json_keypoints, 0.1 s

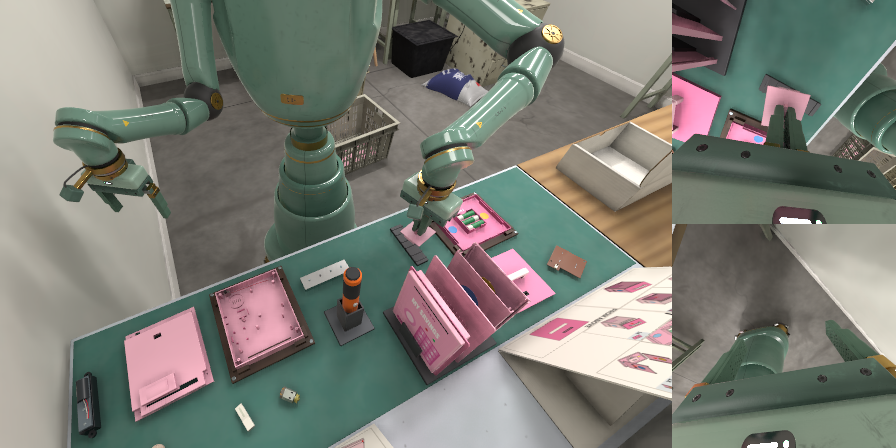R 463 -293 90, 0 0 -100, 0 -100 0, 110. L 413 344 85, 1 0 -100, -64 -77 0, 4. Camera 859 218 637, -61 -9 -79, -15 99 1
{"right": {"points": [463.1, -293.0, 210.2, 463.0, -227.9, 90.3, 463.0, -357.9, 90.1]}, "left": {"points": [412.5, 343.4, 204.9, 405.6, 334.4, 84.9, 420.8, 352.7, 85.0]}}

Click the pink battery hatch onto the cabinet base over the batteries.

{"right": {"points": [463.1, -292.9, 210.3, 463.1, -227.9, 90.3, 463.0, -357.9, 90.2]}, "left": {"points": [382.8, 389.5, 204.4, 375.8, 382.1, 84.5, 390.2, 396.0, 84.4]}}
